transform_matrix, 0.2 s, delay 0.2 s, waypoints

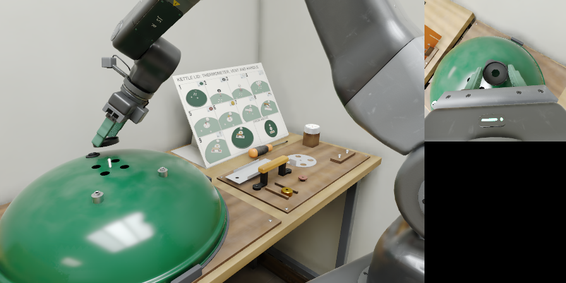R 634 294 169, 28 56 -78, 82 -56 -11, 57. Camera -78 359 410, 84 -40 -36, -44 -90 -2
matrix: 0.499 0.821 0.278 0.634 0.613 -0.561 0.557 0.294 0.613 -0.108 -0.782 0.169; gripper: 0.057

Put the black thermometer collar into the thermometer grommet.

matrix: 0.508 0.813 0.285 0.640 0.601 -0.572 0.558 0.327 0.617 -0.112 -0.779 0.158; gripper: 0.048
